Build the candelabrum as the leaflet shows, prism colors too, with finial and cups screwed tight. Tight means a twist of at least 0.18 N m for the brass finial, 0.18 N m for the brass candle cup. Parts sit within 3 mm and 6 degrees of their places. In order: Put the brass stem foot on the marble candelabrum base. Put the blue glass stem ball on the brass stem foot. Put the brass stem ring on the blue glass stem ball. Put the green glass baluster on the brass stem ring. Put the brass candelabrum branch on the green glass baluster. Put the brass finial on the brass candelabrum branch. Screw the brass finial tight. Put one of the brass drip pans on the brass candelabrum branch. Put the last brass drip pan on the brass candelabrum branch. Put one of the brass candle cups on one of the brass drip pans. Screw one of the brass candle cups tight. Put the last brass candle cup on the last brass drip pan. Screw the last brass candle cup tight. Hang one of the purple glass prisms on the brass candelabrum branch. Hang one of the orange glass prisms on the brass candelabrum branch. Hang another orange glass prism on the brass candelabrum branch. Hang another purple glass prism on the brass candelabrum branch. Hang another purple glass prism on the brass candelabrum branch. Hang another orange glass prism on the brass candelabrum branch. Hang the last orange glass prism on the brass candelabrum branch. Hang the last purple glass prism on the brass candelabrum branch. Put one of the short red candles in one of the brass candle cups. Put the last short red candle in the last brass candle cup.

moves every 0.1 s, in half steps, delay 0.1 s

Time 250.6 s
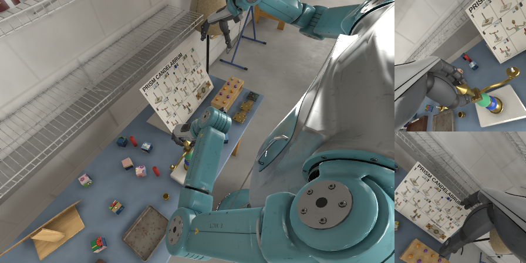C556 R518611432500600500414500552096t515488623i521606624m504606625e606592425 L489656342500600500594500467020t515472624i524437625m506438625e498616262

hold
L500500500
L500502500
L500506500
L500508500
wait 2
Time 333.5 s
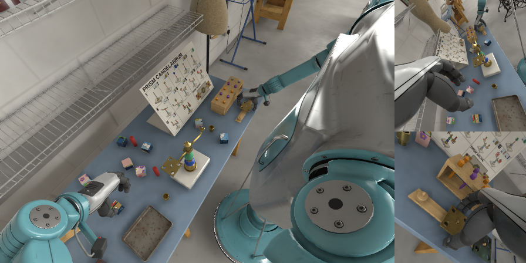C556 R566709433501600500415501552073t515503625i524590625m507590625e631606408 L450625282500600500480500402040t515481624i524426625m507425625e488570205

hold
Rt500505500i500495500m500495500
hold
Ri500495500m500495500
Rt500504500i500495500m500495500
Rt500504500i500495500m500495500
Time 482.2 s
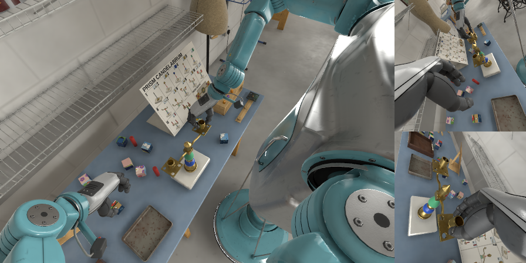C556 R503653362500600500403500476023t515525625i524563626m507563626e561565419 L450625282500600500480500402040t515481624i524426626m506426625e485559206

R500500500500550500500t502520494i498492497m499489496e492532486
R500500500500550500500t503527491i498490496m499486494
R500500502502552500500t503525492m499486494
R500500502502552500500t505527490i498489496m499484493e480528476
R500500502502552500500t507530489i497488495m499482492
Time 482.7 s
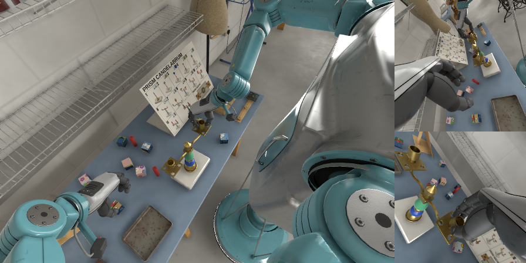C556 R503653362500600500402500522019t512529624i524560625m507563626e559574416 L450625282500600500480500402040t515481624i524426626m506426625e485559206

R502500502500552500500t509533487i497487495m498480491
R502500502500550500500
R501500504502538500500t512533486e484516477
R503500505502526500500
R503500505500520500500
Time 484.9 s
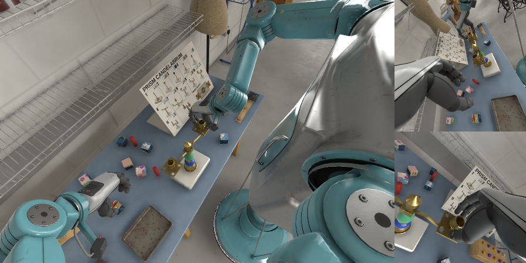C556 R503653362499600500423500564039t513519624i524573625m505574626e554581408 L450625282500600500480500402040t515481624i524426626m506426625e485559206

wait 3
Rt501500500
hold
R500494500
R502476500
R502460500
R500456500e495472507
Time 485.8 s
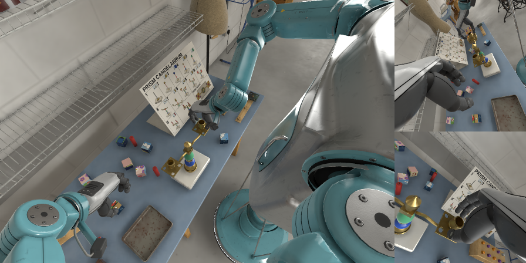C556 R503651362499600500423500564041t515519624i524575625m506575626e554580408 L450625282500600500480500402040t515481624i524426626m506426625e485559206

R500462500
R500480500
R500494500
hold
hold
hold
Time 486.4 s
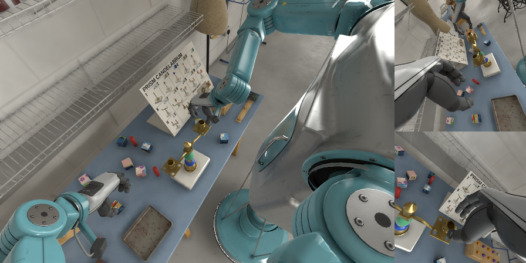C556 R503643362499600500423500564041t515519624i524575625m506575626e553576410 L450625282500600500480500402040t515481624i524426626m506426625e485559206

Rt500498501i499502501m500498499
Rt500491502i498511502m499486491
Rt500480501i496520501m499472473
Rt500475499i495526498m499472462
Rt500477497i494521497m501485463
Ri495512497
Rm501498490
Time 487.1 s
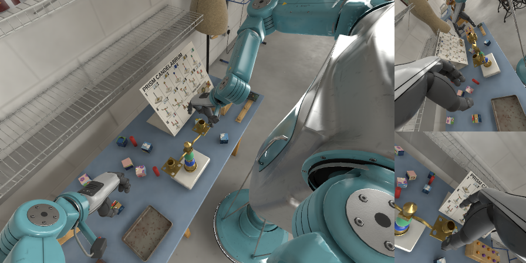C556 R503643362499600500423500564064t515494625i519602625m506544588e553576410 L450625282500600500480500402040t515481624i524426626m506426625e485559206

Rm500499494
hold
hold
Rm500500499
hold
hold
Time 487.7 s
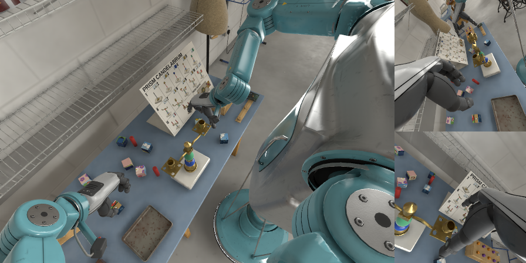C556 R503643362499600500423500564072t515488623i516606624m506544575e553576410 L450625282500600500480500402040t515481624i524426626m506426625e485559206

Re516534501
Re533568499
Re542584493
R500500500e543582485
Re542580479
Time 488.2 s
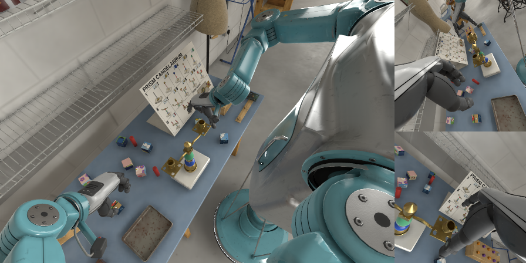C556 R503643362500600500423500564072t515488623i516606624m506543574e559587409 L450625282500600500480500402040t515481624i524426626m506426625e485559206

Re541576472
Re541574464
Re540570458
Re539566452
Re538562446
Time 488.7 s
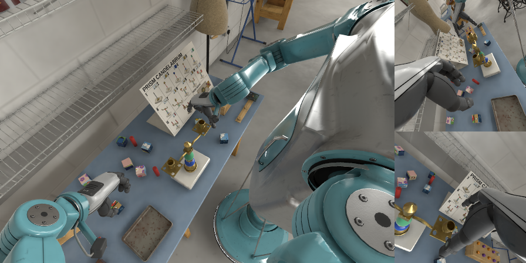C556 R503643362500600500423500564072t515488623i516606624m506543574e569607401 L450625282500600500480500402040t515481624i524426626m506426625e485559206

Re537558439
Re534554433
Re532548430
R500500500e521530451
Re510512479
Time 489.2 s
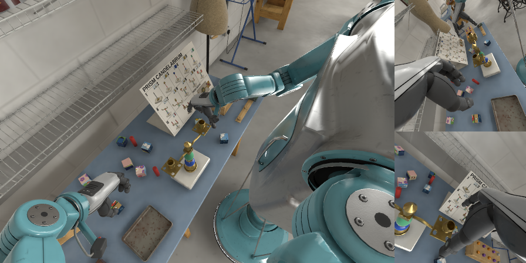C556 R503643362500600499423500564072t515488623i516606624m506543574e578621385 L450625282500600500480500402040t515481624i524426626m506426625e485559206

hold
hold
hold
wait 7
R512508522502494498500t500507502i499492502
R525518547502486498500t500513502i499486502
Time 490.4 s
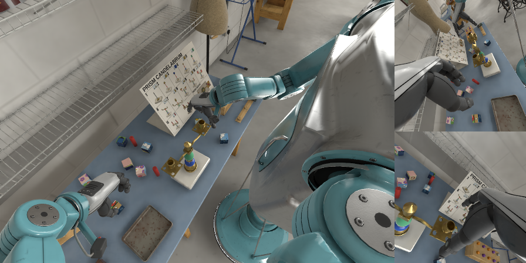C556 R503643362499600500423500564072t515488623i516606624m506543574e580623382 L450625282500600500480500402040t515481624i524426626m506426625e485559206

R537526569505480497500t500516501i500483501
R546530585505478497500i500488500
R549534592505476495500t500509500i500490500
R549534594507474495500t500510500i500488500e588460578
R549534594507474497500t500513500i500488500e585450573
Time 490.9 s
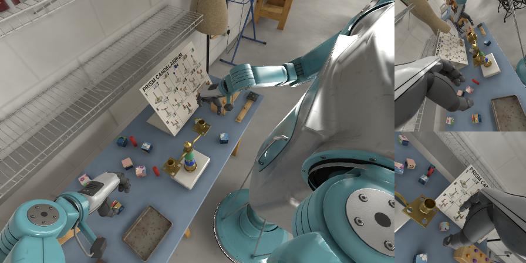C556 R512650380502600504413500550045t515505624i515586625m506543574e597620398 L450625282500600500480500402040t515481624i524426626m506426625e485559206

R551534594507474497500i500488500e584444565
R551534592507476497500t500509500i500495500e578440556
R551534592507476497500t500509500i500495500
R551534594506474499500t500501499i500495499
R551534594506474499500t501511497i502483496m500500498
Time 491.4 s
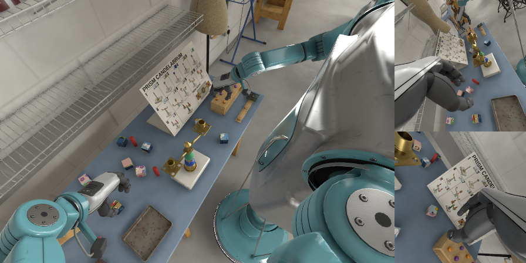C556 R525659405503599511404500528023t515520625i515573626m506543574e617605414 L450625282500600500480500402040t515481624i524426626m506426625e485559206

R551534592506474499500t500502500i500498500m500501500
R549534592506474499500t501508499i501495499m500500499
R549534592508474499500t500497501i499507502m500500501
R549534592508476499500t500498501
R545530583506478499500
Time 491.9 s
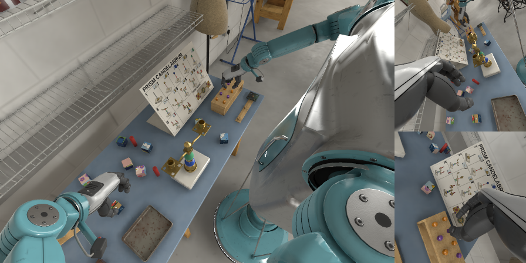C556 R539668430501598518400500505012t516527623i516565624m506544573e628589422 L450625282500600500480500402040t515481624i524426626m506426625e485559206

R539526571506480501500
R534522563506482501500
R531522556504484499500
R526522551504486499500e494508499
R525522547504486501500e502530486
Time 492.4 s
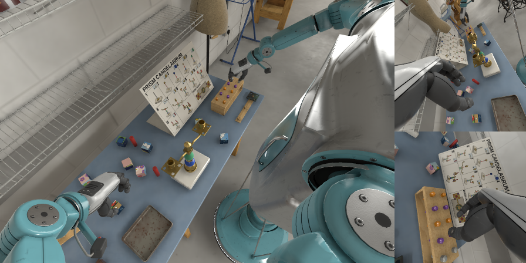C556 R548675449498597523401501487017t515524625i515569625m506543574e626582426 L450625282500600500480500402040t515481624i524426626m506426625e485559206

R524526537504486501500e503540482
R515534529
R509536518502496500500
hold
hold
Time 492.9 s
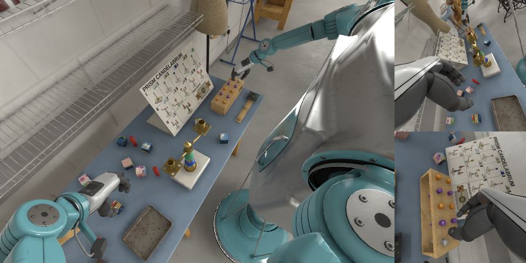C556 R553682458495597525402500479017t515524625i515569625m506543574e625591422 L450625282500600500480500402040t515481624i524426626m506426625e485559206

R500500500
hold
R498504500
R495522495
R491542492
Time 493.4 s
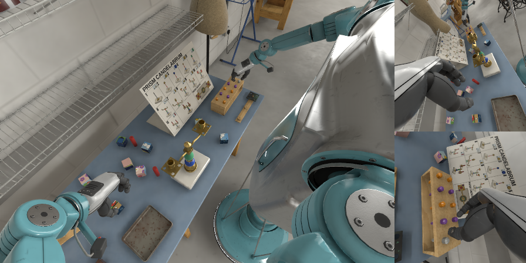C556 R553683458495597526402501479017t515524625i515569625m506543574e624592422 L450625282500600500480500402040t515481624i524426626m506426625e485559206

R492550497
R495548503
R497532504
R500512500500500500500
hold
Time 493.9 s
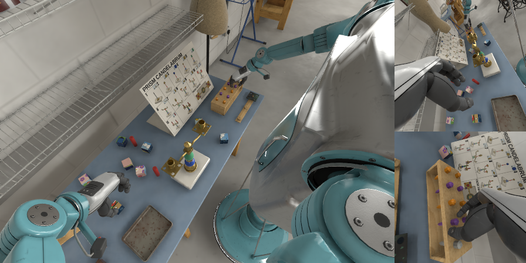C556 R552694458495597525402500478017t515524625i515569625m506543574e618602417 L450625282500600500480500402040t515481624i524426626m506426625e485559206

hold
hold
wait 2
R502500502
hold
hold
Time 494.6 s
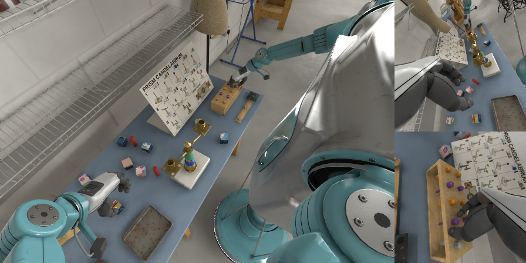C556 R552694458495597526402500478017t515524625i515569625m506543574e618602417 L450625282500600500480500402040t515481624i524426626m506426625e485559206

hold
Rt500507500i500495500
hold
Ri500495500
Rt500505500i500494500
Rt500505500i500495500
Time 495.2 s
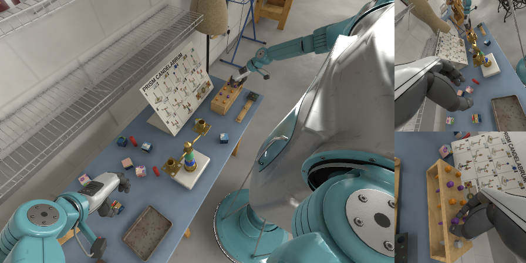C556 R552694458495597526402500479009t515530625i516564626m506543574e618602417 L450625282500600500480500402040t515481624i524426626m506426625e485559206

Rt499505500i500494500
Rt500505500i500499500
Rt500504498i501495498
Rt501508497i502490497m500500497
Rt501511495i502486495
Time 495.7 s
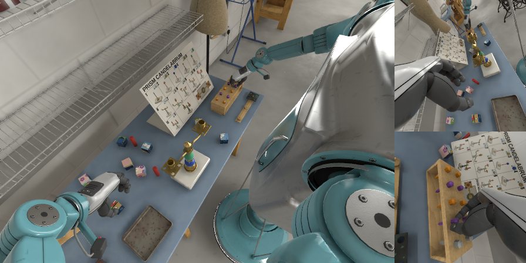C556 R552694458495597526402500478004t515534625i516561626m506544574e618602417 L450625282500600500480500402040t515481624i524426626m506426625e485559206

Rt501511496m500500497
Rt501512497m500500497
R500488500t501512497i502488496m500500497
R500464500m500500497
R502440500
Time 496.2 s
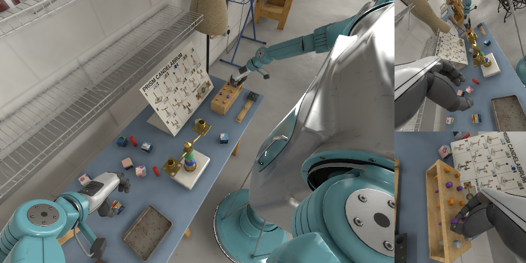C556 R552692458495597526402500479003t515534624i516559625m506544569e618601417 L450625282500600500480500402040t515481624i524426626m506426625e485559206

R500424500t502512496m500500497e533430532
R495420493500498500500
R490424478500492500500
R481434454498484500500m500500497
R469444430498476500500
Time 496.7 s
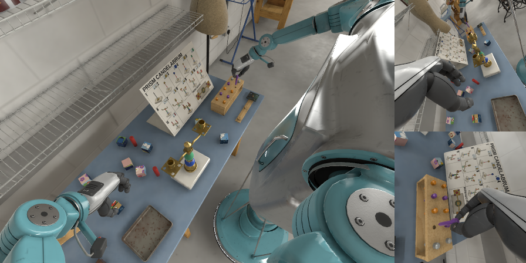C556 R550673455494596526403501475003t515534624i516559625m506544566e626585424 L450625282500600500480500402040t515481624i524426626m506426625e485558206

R460452412498470500500
R457454407500468500500m500501498
R459452408500466500500
R459452408498466500500
R459454408498468502500
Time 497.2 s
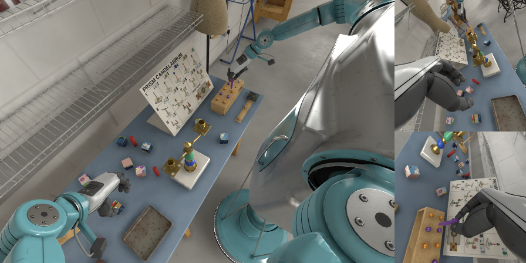C556 R540660432488596523414501449003t515534624i516559625m506545563e628578427 L450625282500600500480500402040t515481624i524426626m506426625e485558206

R457454407498468502500
R457454407498468500500
R457454407500466500500
R459454408500468500500e456514507
R459454408498468500500
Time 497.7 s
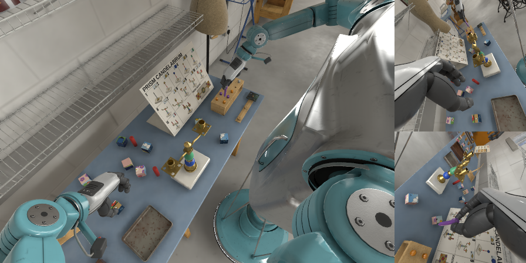C556 R529648408481596518432501426003t515534624i516559625m506545562e622581427 L450625282500600500480500402040t515481624i524426626m506426625e485558206

R459454408498468500500
R459452408500466500500
R459452408500468500500
R457454409498468500500
R458458410498468500500
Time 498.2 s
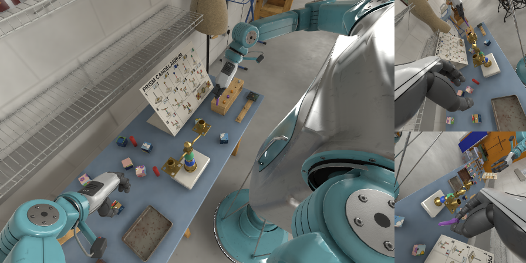C556 R519636383477597512456501410003t515534624i516559625m506545562e605586428 L450625282500600500480500402040t515481624i524426626m506426625e485559206

R460460414500468500500
R466476427500472500500
R478504452498482500500
R490520474
R497514491t503512496
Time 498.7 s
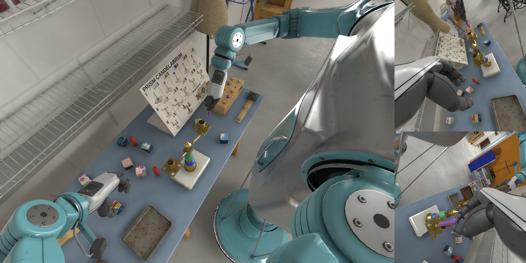C556 R510631365475597506478500402003t515534624i516559625m506545562e586590423 L450625282500600500480500402040t515481624i524426626m506426625e485559206

hold
hold
R498522500
R498542502502500498500
R500550502
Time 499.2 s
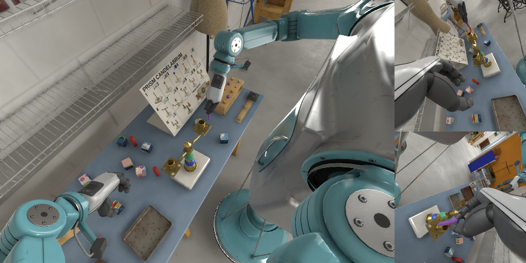C556 R510635364475597506478500402003t516534624i516559625m506545562e585592422 L450625282500600500480500402040t515481624i524426626m506426625e485559206

R500546500
R500544500
R500542500
R500546500
R500552500
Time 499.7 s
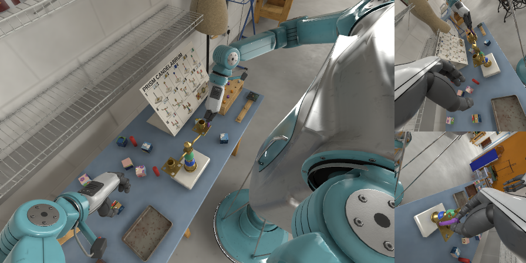C556 R510647364476597506478501402003t516534624i516559625m506545562e586597419 L450625282500600500480500402040t515481624i524426626m506426625e485559206

R500548500
R500540500
R500522500
hold
hold
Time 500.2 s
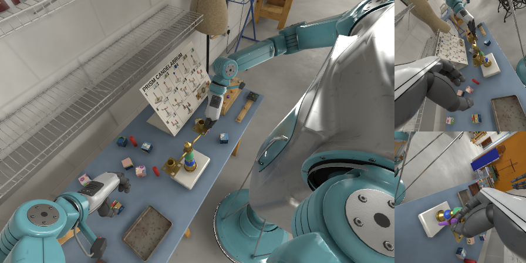C556 R510656364476597506478501402003t516534624i516559625m506545562e587601417 L450625282500600500480500402040t515481624i524426626m506426625e485559206

R500500500t502509498i501492498
Rt501503499i501497499
Rt500499500i500501500
Rt500499500
Rt500498500i500502500
Rt500498500i500502500
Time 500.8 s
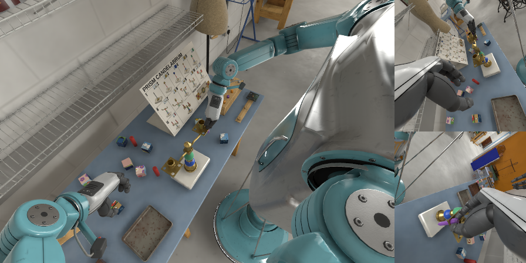C556 R510656364476597506478501402006t516532624i516561626m506545562e587601417 L450625282500600500480500402040t515481624i524426626m506426625e485559206

Rt500494500i499506500m500500502
Rt500493500i499507500
Rm500499507
Rm500497506
Rm500499507
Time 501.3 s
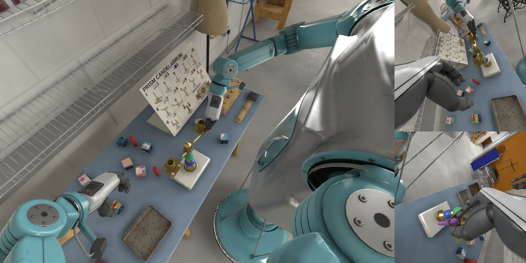C556 R510656364476597506478501402016t515526624i515568626m506545565e587601417 L450625282500600500480500402040t515481624i524426626m506426625e485559206

Rm500501504
Rm500501504
hold
R502496500
R508474501m500500501
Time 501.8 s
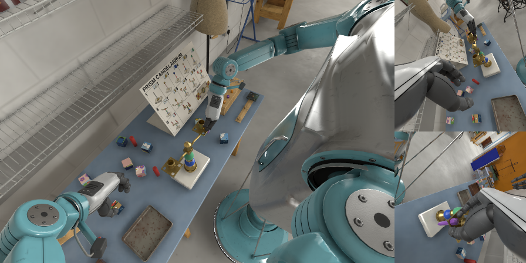C556 R510656364476597506478501402017t515525624i515569626m506544573e587601417 L450625282500600500480500402040t515481624i524426626m506426625e485559206

R517458509500502500500
R528474539500516500500
R537504571500530500500e568476528
R543526593500536500500e581474524
R544534599500538500500e582476518
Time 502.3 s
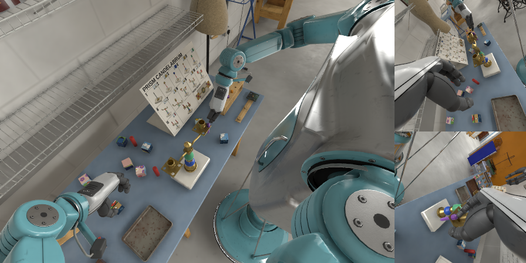C556 R515652372477597509467501406017t515525624i515569626m507543574e595596421 L450625282500600500480500402040t515481624i524426626m506426625e485559206

R542536598500540500500e577476513
R542536598500540500500
R542534598500538500500
R542534598500538502500
R542536598502538502500
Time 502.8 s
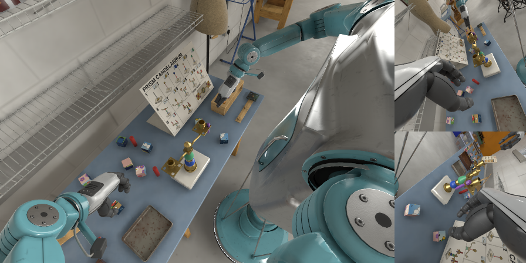C556 R526660398481597516437501423017t515525624i515569626m507543574e614590425 L450625282500600500480500402040t515481624i524426626m506426625e485559206

R542536598502538500500
R542534598500538500500
R542534600500538500500
R542534600502540500500
R542536598502540500500
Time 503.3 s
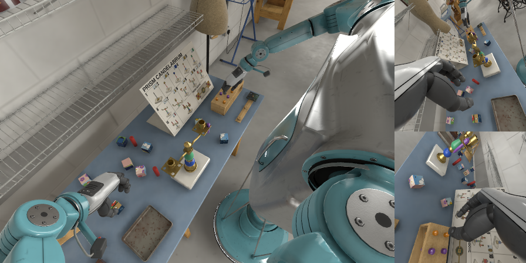C556 R537670425487597522414500449017t515525624i515569626m507543574e624586425 L450625282500600500480500402040t515481624i524426626m506426625e485559206

R539536592502538500500
R535538581502534500500
R525540557500522500500
R515542533500510500500
R506528513
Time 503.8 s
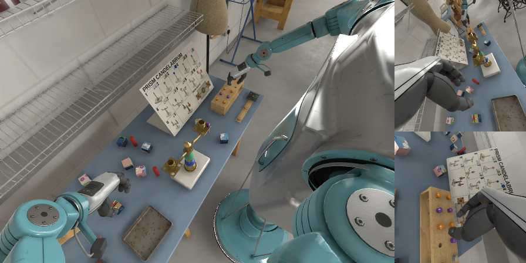C556 R547679447494597525403500477017t515525624i515569626m507543574e625588424 L450625282500600500480500402040t515481624i524426626m506426625e485558206

R501510504
hold
hold
R494524497
R489546494
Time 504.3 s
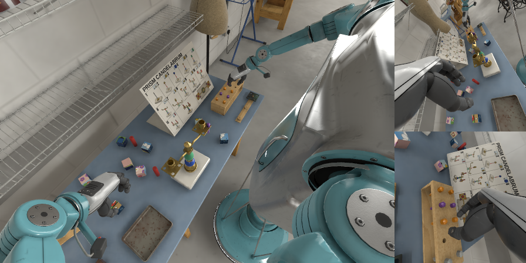C556 R547683448494597525402500479017t515525624i515569626m507543574e624591422 L450625282500600500480500402040t515481624i524426626m506426625e485558206

R490554496
R495546505
R499528506
R500510502
hold
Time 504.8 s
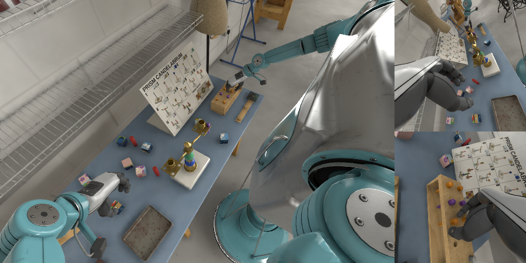C556 R546694448494597525402500478017t515525624i515569626m507543574e619601417 L450625282500600500480500402040t515481624i524426626m506426625e485559206

hold
Rt500505500i500494500
hold
Rt500505500i501494500
Rt500505500i501494500
Ri501494500
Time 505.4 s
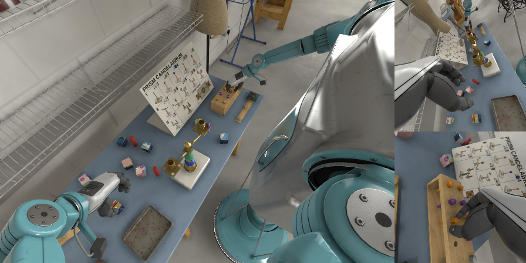C556 R546694448494597525402500479010t515529624i515564626m507543574e619601417 L450625282500600500480500402040t515481624i524426626m506426625e485558206

Rt499504500i500494500
Rt500504500i500499500
Rt500502499i500496498
Rt501506498i502491497m500500499
Rt501510497i502486496m500500497
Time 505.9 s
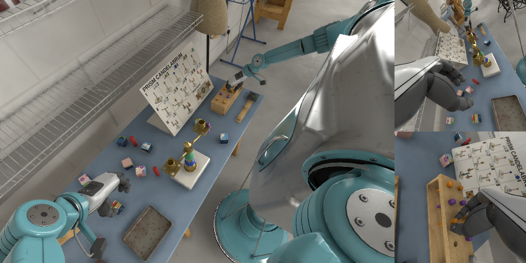C556 R546694448494597525402500479004t515533625i516561626m506544574e619601417 L450625282500600500480500402040t515481624i524426626m506426625e485559206

Rt501511497i502486496
R500500500t501511497m500500497
R500486500m500500497
R500462500t501510497i502489496m500500497e514460527
R500438500t500508498i501491497m500500497
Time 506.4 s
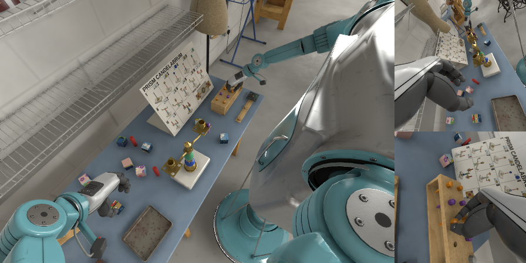C556 R545693448494597525402500479003t515533624i516558626m507544570e619600418 L450625282500600500480500402040t515481624i524426626m506426625e485559206

R500422500t501509497m500500497
R497418491t501510497i502490497m500500497
R490422476t501512496i502489496m500500497
R480432452i502488496m500500497
R467438430498502500500
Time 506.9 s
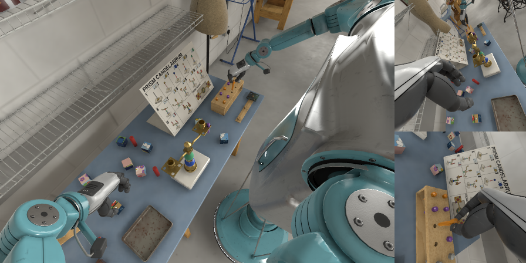C556 R545674447494596526402500478003t515533624i516558626m507544566e625584425 L450625282500600500480500402040t515481624i524426626m506426625e485559206

R461442416m500501498
R460440414500504500500
R460440414500504500500
R460440414500504500500
R460442412
